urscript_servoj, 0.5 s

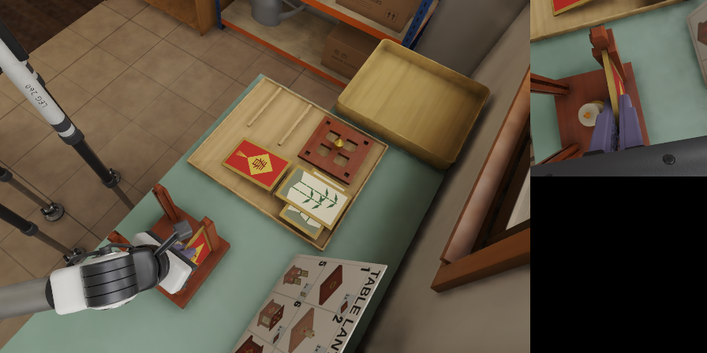R joints 30 87 -74 91 -72 85 -44, 739 239 179, -14 48 -87, 96 28 0, 4. Torso joints 641. Base. Camera 960 225 875, -33 31 -89, 62 78 4
servoj([0.5222, 1.5187, -1.2873, 1.5878, -1.2495, 1.4831, -0.7673])
rq_move(246)
set_torso([0.641])
set_base([0.000, 0.000, 0.0000])

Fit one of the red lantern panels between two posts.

servoj([0.5241, 1.5196, -1.2861, 1.5921, -1.2485, 1.4833, -0.7644])
rq_move(208)
set_base([0.000, 0.000, -0.0001])
